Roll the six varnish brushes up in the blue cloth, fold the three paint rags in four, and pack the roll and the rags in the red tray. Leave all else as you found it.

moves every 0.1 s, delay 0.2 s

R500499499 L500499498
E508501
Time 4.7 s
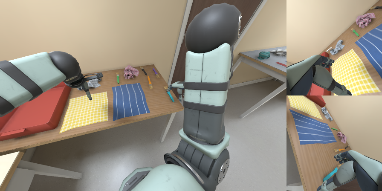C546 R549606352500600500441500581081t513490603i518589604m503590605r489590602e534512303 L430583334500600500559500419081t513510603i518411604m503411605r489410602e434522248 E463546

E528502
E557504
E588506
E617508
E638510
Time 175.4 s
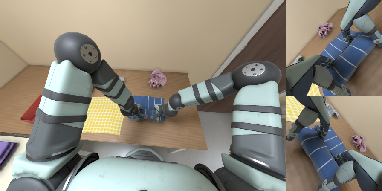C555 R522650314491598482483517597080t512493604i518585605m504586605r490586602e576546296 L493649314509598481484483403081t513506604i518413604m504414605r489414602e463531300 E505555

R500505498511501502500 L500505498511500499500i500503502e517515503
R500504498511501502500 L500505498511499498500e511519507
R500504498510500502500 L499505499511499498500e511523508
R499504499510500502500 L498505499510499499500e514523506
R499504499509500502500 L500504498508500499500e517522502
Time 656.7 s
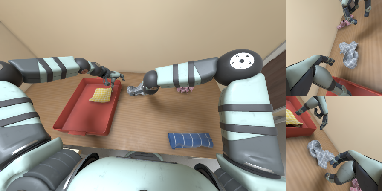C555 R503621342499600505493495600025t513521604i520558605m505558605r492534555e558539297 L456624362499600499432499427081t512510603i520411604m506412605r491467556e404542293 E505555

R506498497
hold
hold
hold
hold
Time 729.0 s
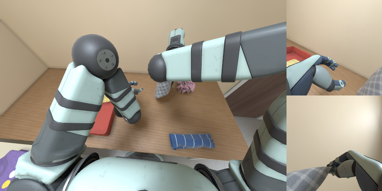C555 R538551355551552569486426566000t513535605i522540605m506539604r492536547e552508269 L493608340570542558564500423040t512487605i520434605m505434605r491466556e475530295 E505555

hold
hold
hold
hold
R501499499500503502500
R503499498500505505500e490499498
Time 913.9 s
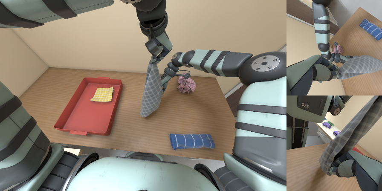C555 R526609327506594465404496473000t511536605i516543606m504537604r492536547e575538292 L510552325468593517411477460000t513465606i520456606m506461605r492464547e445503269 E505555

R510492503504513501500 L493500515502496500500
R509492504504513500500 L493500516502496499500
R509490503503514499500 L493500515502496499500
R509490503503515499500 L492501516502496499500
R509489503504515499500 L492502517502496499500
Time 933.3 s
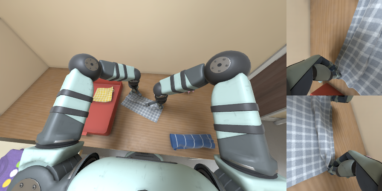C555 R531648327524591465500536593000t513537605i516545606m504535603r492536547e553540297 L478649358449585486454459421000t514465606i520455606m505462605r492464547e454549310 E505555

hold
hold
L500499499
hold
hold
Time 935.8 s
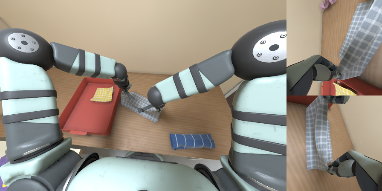C555 R522625311523594475500526597000t513537605i516545606m504535603r492536547e551521285 L468625342454589495451470418000t514465606i520455606m505462605r492464547e435529299 E505555

R491498483 L491498483502500499500
R491499483501500500500 L491498484
R492500484 L492500485501500500500
R494502486 L493502486
R494505487 L494504487
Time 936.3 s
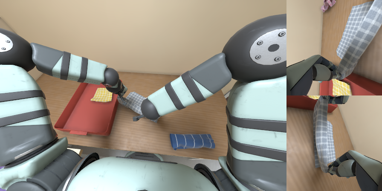C555 R517624302524595477500523597000t513537605i516545606m504535603r492536547e545519282 L463624334456590498451474417000t514465606i520455606m505462605r492464547e427527295 E505555

R494507487e489506503 L494506488
R494508488e489507504 L494508488
R496507490e489507502 L495507489
R498504494e494504501 L498504493
R500501497e498502501
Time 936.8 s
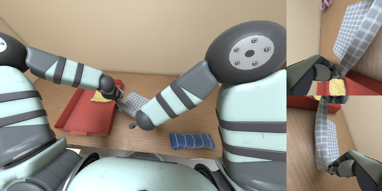C555 R513628296524595477500523597000t513537605i516545606m504535603r492536547e538521282 L459628328456590498451474417000t514465606i520455606m505462605r492464547e424527294 E505555

R501500498500500500500e500501501
hold
hold
hold
R503496504 L503496503
R506494508 L506494508
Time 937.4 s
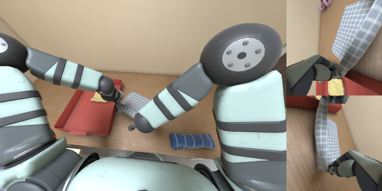C555 R513629295524594477500523597000t513537605i516545606m504535603r492536547e536521282 L458629327456590498451474417000t514465606i520455606m505462605r492464547e424528294 E505555

R507493510 L509493510
R507494511501500500500 L509494510
R508495512 L508495511
R508496512 L508496511
R508497513 L509497512
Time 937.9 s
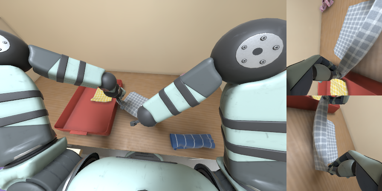C555 R515626299524595478500523597000t513537605i516545606m504535603r492536547e541520282 L461626331456590498451474417000t514465606i520455606m505462605r492464547e426527295 E505555

R509499514 L509498513
R510501514499500500500 L510500514
R510502515 L510502515500500501500
R510504515499500500500 L510504515499500501500
R510505514499500500500 L510504515499500501500
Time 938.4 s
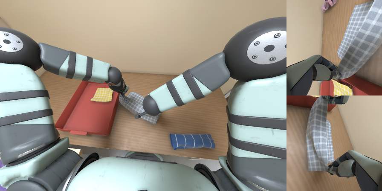C555 R519625307524594477500523597000t513537605i516545606m504535603r492536547e547520283 L466625339456590498451474417000t514465606i520455606m505462605r492464547e431528297 E505555

R509506514499500500500 L509506514499500501500
R508508514498500500500 L509508513498500501500
R508511513498500500500 L508511513498500501500
R508512512498500500500 L508512513498500501500e512516511
R507513512498500500500 L508513511498500501500
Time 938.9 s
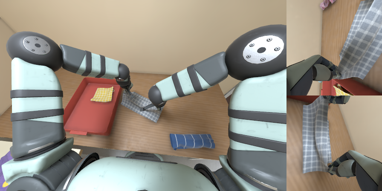C555 R524629315524594474501526596000t513537605i516545606m504535603r492536547e551524287 L471629347454588495452470418000t514465606i520455606m505462605r492464547e438532301 E505555

R507513511498500500500 L507513510498500502500
R506514509498500500500 L506514509498500502500
R506514508497500500500 L506514508497500501500
R505514507497500500500e504516510 L505514507498500501500
R504514507498500500500 L504515507498500502500
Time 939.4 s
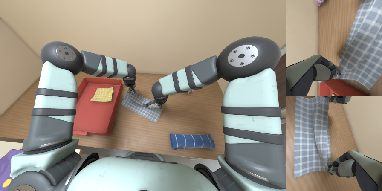C555 R528636322524592470501531595000t513537605i516545606m504535603r492536547e553530291 L475637353451587491453465419000t514465606i520455606m505462605r492464547e446540306 E505555

R504514506499500500500 L504514506498500502500
R504514505499500500500 L504513505498500501500
R503513504498500500500 L503513504
R502513503 L502513503499500501500
R502512503499500500500 L502512503
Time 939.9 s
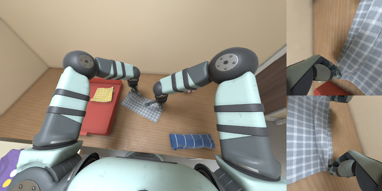C555 R531645326524591466501535594000t513537605i516545606m504535603r492536547e554538296 L477645357449585487454460421000t514465606i520455606m505462605r492464547e452547309 E505555

R502511502499500500500 L502511502499501500500
R501506501 L501506500499500500500
hold
R500499498
hold
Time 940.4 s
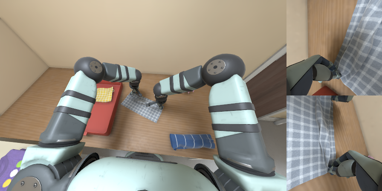C555 R532651328524590464501537593000t513537605i516545606m504535603r492536547e553543298 L478651359448584485454458422000t513465606i520455606m505462605r492464547e456553310 E505555

hold
hold
L499500500
hold
hold
hold
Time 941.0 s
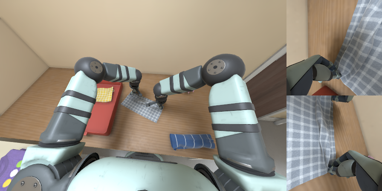C555 R532651328524590464501537593000t513537605i516545606m504535603r492536547e553543298 L478651359448584485454458422000t513465606i520455606m505462605r492464547e456553310 E505555

hold
Rt502518492i501487495m500498498 Lt501480491i497514494m500507495r500500501
Rt501503497i503498498m501509501r500499503 Lt500496497i500501499m501494499r500501504
Rt500485500i502513501m501523504r500498506 Lt499513499i501487500m502480500r500500506
Rt499478500i499514499m501525503r500498506 Lt499519499i500483500m502477501r500502507
Rt499476501i500519499r500499505 Lt499521499i500482499m501480500
Rt499488500i499510499m500510500r500500503 Lt500512500i499491499m500491500
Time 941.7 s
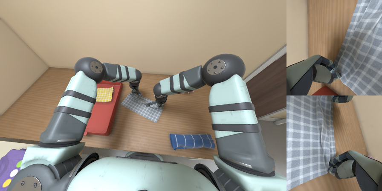C555 R532651328524590464501537593005t513532604i521550606m505548605r492534551e553543298 L478651359448584485454458422007t513469604i521450606m505450605r492465552e456553310 E505555

Rt500496500i500505500m500504500 Lt500504500
hold
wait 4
R500500500
hold
R501499500 L500499500
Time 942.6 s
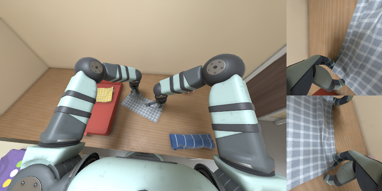C555 R532651328524590464501537593035t513515605i520563605m505562606r492534555e553543298 L478651359448584485454458422035t513484604i520437605m505437605r492466555e456553310 E505555

R501499501 L501499501
R501499501 L501499501
R502499501 L501499501
R502499502 L502499501
R502499502 L502499502
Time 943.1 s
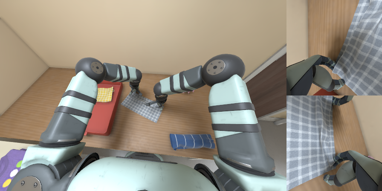C555 R532651328524590464501537593035t513515605i520563605m505562606r492534555e553543298 L478651360448584485454458422035t513484604i520437605m505437605r492466555e456553310 E505555

R502498502 L502498503
R502497503 L502497503
R503495504 L502495504
R504492505 L503492506
R504490505 L504489506
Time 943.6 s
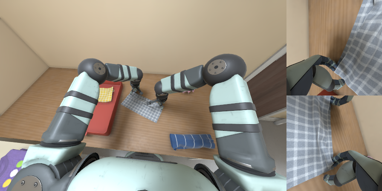C555 R533650330524590464501537593035t513515605i520563605m505562606r492534555e554543298 L479650362448584485454458422035t513484604i520437605m505437605r492466555e458554310 E505555

R504489505500499501500 L504489504500499500500
R502488506500496502500 L503489500502495499500
R499488506501491504500 L503488496505489496500
R497488506502488506500 L502487492506485495500
R495487505502488506500 L502486489506483495500
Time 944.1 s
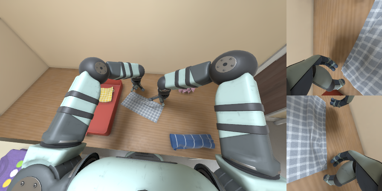C555 R535645334524591465496537593035t513515605i520563605m505562606r492534555e557539296 L482645364450585484458460418035t513484604i520437605m505437605r492466555e459552310 E505555

R493487505501488506500 L503487486506483495500e492494499
R492488506501488506500 L503487484506484495500
R491489507501488506500 L502489483506484495500
R490490506502488507500 L502490483506483495500
R490493506502487507500 L503493482506484495500
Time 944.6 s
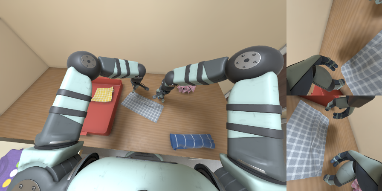C555 R531638338521594473470533590035t513515605i520563605m505562606r492534555e564535294 L484638358464592481483474405035t513484604i520437605m505437605r492466555e455547309 E505555

R491496505501487506500 L503496483506484495500
R492499505501488506500 L503498484506484495500
R491499505502489506500 L503499484506484495500
R490500504501489506500 L504500483506484495500
R490500504501488506500 L504500483506484495500e511498498
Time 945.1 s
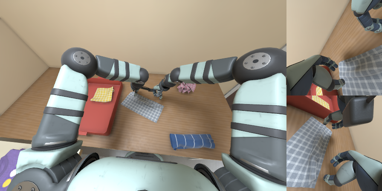C555 R526636342515597479446525581035t513515605i520563605m505562606r492534555e569536293 L486636349479596484511486402035t513484604i520437605m505437605r492466555e453544308 E505555

R490500505502488505500 L503500483506485496500e515494496
R490500504501489505500 L503500483506485496500e517492494
R489501504501489506500 L503501482505485495500e517493494
R489501504502490506500 L503502483505485495500e517495494
R489502504501490505500 L503502484505486496500e518495493
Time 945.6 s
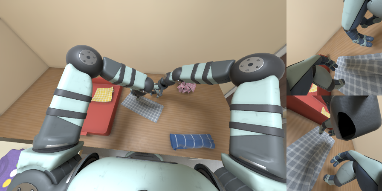C555 R520637345508598484428517567035t513515605i520563605m505562606r492534555e571540295 L488636341492599491538495408035t513484604i520437605m505437605r492466555e459541306 E505555

R489502504501490505500 L504502483505487496500e519496493
R489502503501490505500 L503503483505487496500e517499494
R489503503501491504500 L503503484505487496500
R489504503501491504500 L503504484505488496500
R489504503501491505500 L503504484504488496500
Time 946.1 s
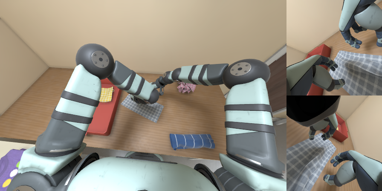C555 R514638348501599487415508552035t513515605i520563605m505562606r492534555e571545297 L490638332501600499560499420035t513484604i520437605m505437605r492466555e469538302 E505555

R490504502501492504500 L503505485504489496500e516502495
R490504502501492504500 L503505485504489497500e517500493
R492503501501494503500 L502503488503492498500e512503496
hold
hold
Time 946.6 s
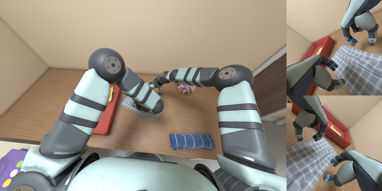C555 R508641350496599488407501538035t513515605i520563605m505562606r492534555e568552300 L492641325507599508576500435035t513484604i520437605m505437605r492466555e476539300 E505555

R499500499
hold
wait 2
R499499499
R498499499
hold
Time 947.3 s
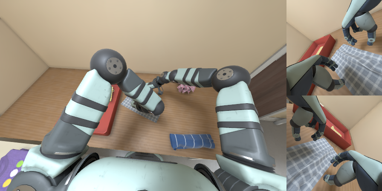C555 R508641350496599488407500537035t513515605i520563605m505562606r492534555e568553300 L492641324507599509577500436035t513484604i520437605m505437605r492466555e477540299 E505555

hold
hold
R499506499 L499506499500499500500
R498512499500501500500 L498513499
R498515500 L497515499
R498515500501502500500 L497515499501500499500
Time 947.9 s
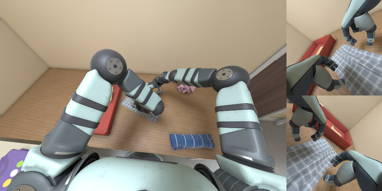C555 R507642350496599488407500537035t513515605i520563605m505562606r492534555e567554301 L492642324507599509577500436035t513484604i520437605m505437605r492466555e478541300 E505555

R498515499 L498515498
R498514498 L498513498
R499508499500501500500 L498508498500499500500
hold
hold
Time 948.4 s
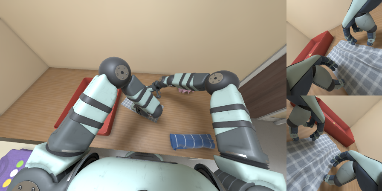C555 R507651350495599489408500539035t513515605i520563605m505562606r492534555e566560302 L491650324508599510577500436035t513484604i520437605m505437605r492466555e480547301 E505555

L500499499
hold
R500502499 L499502499
R500505499 L499505499500501500500
R500506498 L500506500
R500505499 L500505500
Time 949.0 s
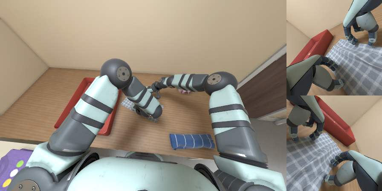C555 R507652350495599489408500540035t513515605i520563605m505562606r492534555e566561302 L491652324508599509578500437035t513484604i520437605m505437605r492466555e480548302 E505555

R499503499 L499503499
R499501498
hold
hold
hold
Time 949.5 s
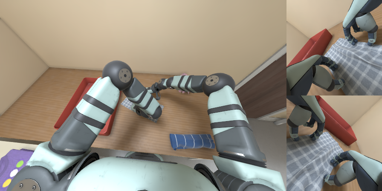C555 R507654350495599489408500540035t513515605i520563605m505562606r492534555e565563302 L491654324508599509577500436035t513484604i520437605m505437605r492466555e480550302 E505555

R500500499 L500501499
R500502499 L500502499
R499502499 L500502499
R499502499 L499501500
R499503498 L499502500
Rm500501500 L500503499
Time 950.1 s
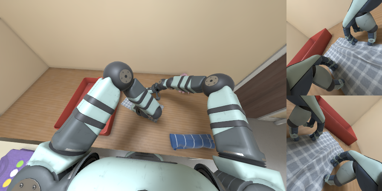C555 R507655350495599489408500540035t513515605i520563605m505562605r492534555e565563302 L491655324508599509577500436035t513484604i520437605m505437605r492466555e481551302 E505555

Rt500501500 L500503499m500500501
hold
Rm500502501
Lm500499501
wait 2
R500502499500500501500i499500500
L501502499501500500500t500499500
R500502498500500501500t500501500m501502501 L501502499501500501500m500498502
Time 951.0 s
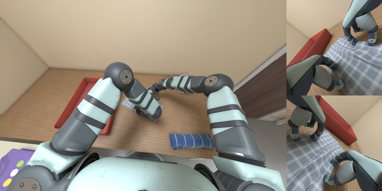C555 R507655351495599489408500540034t512516605i520563605m505562605r492534555e565563303 L491655325507599510577501436034t513485604i520437605m505438605r492466555e481552303 E505555

hold
Ri501500500
R499503499
Lt500499501
hold
hold
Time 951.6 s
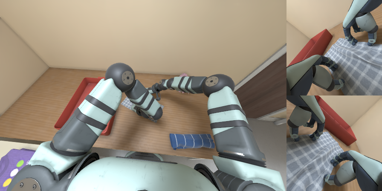C555 R507655351493599490408498540035t513516605i520563605m506563605r492534555e566564303 L491655325506599511577502437034t512484604i520437605m505438605r492466555e482552302 E505555

Rt500504500i500496500m499496500 Lt500496500i500503500m500504500
Rt500505500i500494500m499495500 Lt500493500i500505500m500506500
Rm499494500 L499502499t500493499
R500502499t500505500i500494500m500495500 Lt500493499i500505500m500506500
Rt500505500i500494500m500495500 Lt500494500i500505500m500506500
Rt500505500i500494500m500495500 Lt500496500i500505500m500505500
Rt500505500i500494500m500495500 Lt500496500i500505500m500505500
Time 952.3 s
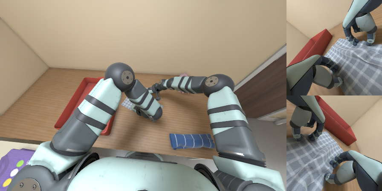C555 R507655351493599490408498540025t513519605i520557606m505557605r492534555e566564303 L491655325506599511577502437022t513478605i520442605m505443605r492466555e482552302 E505555

Rt500506500i500494500m500495500 Lt500494500i500505500m500505500
Rt500506500i499493500m500495500 L500502499i500505500m500505500
Rt499506500i499493500m500495500 Lt500494500i500505500m500505500
Rt499506499i500493499m500495500 Lt500493499i500506500m500505500
R500503499t500507499i500492498m500495500 Lt500493499i500506500m500505500
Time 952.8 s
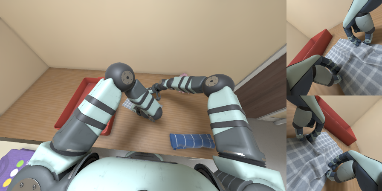C555 R507655351493599490408498540011t513525605i520548606m505550605r492534555e566564303 L491655325506599511577502437009t513472605i520450606m505451605r492466555e482552302 E505555

Rt500507499m500495500 Lt500492499i500506499m500501500
R500503498500500500500t500502500m500495500 Lt500497499i500507498
R501503498i499497499m500494500 Lt500494498i499505498m500502499
Rt500509497i498495498m500497498 Lt500487496i498507498m499507498r500500499
Rt501518494i496491496m499494496r500500498 Lt501479493i497509497m499510496r500500498
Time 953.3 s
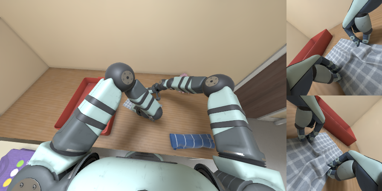C555 R506655351493599490408497540002t513528605i521541605m505544606r492534555e566564303 L491655325506599511577502437003t513470606i521455606m506453606r492466555e482552302 E505555

Rt502525491i495488495m499492495 Lt502475490i496512495m499511495r500500497
R500502499t502524491m499492495r500500497 Lt502475490
Lm499510495r500500498
Ri498487494r500500498 Lr500500498
Rr500500498 Lr500500498
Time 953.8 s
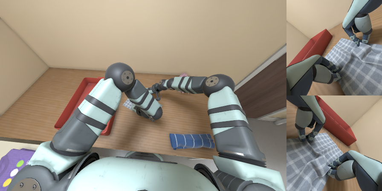C555 R506655350493599490408498540000t512530605i518542605m506542605r492534553e566564303 L491655325506599511577502437000t513469605i520457606m506456605r492466552e482552302 E505555

Rr500500498 Lr500500498
R500503499r500500498 Li497512495r500500498
Rr500500498 Lr500499498
Rr500501498
Lr500499499
Rr500501499 Lr500499499
Rr500501499
R500502499
Lr500499499
Rr500501499
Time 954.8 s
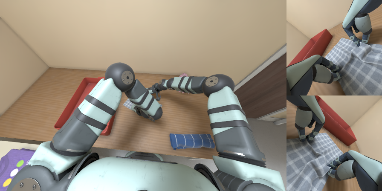C555 R506655351493599490408498540000t513530605i520542605m507542605r492535548e566564303 L491655325506599511577502437000t514469606i521457606m507456605r492465547e482552302 E505555

R500503499
hold
L499502499
R500502499
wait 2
R500500499 L499500499
R500498499 L499498499
R500495499 L499495499
R500492499 L499493499
R500490499 L499491498
R500490499 L499490498
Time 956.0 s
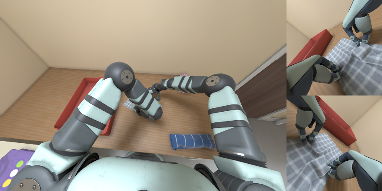C555 R507654350493599489408498540000t513530605i520542605m507542605r492536547e566563302 L491654324506599511577502436000t514469606i521457606m508456606r492464547e482551301 E505555

R500489499 L499489499
R499488499 L500488499
R499486499 L500487499
R500484499 L499486499
R500484499 L499484498
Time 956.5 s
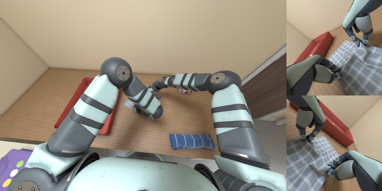C555 R507649350493599490408498540000t513530605i520542605m507542605r492536547e567559301 L491649324506599511577502437000t514469606i521457606m508456606r492464547e480546300 E505555

R500482500 L499482498
R500481499 L499481499
R499480499 L499481499
R499480499 L499480499
R500480499 L499479499e495483491
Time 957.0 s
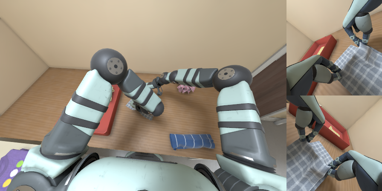C555 R507640350493599490408498540000t513530605i520542605m507542605r492536547e568552300 L491640324506599511577502437000t514469606i521457606m508456606r492464547e477539298 E505555

R500480499 L500480499e498481488
R500480499 L500480498e497483489
R500481499 L499481498e495486492
R499483499 L499483499
R499489499 L499490499
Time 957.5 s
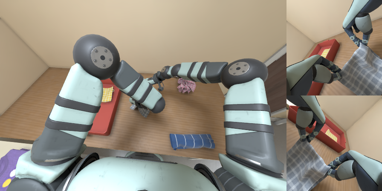C555 R507629350493599490408498540000t513530605i520542605m507542605r492536547e569545297 L491628324506599511577502436000t514469606i521457606m508456606r492464547e475529293 E505555

hold
hold
hold
hold
hold
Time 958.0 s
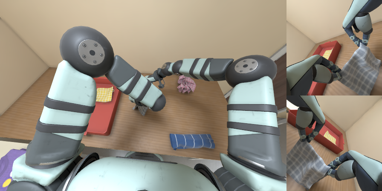C555 R507624350493599490408498540000t513530605i520542605m507542605r492536547e570542296 L491624324506599511577502437000t514469606i521457606m508456606r492464547e473526291 E505555

hold
R500498499 L499498499
R500491499500501500500 L498491499500502499500
R500483498500503499500 L498482499500504499500
R499478497500504499500 L496478499500505499500
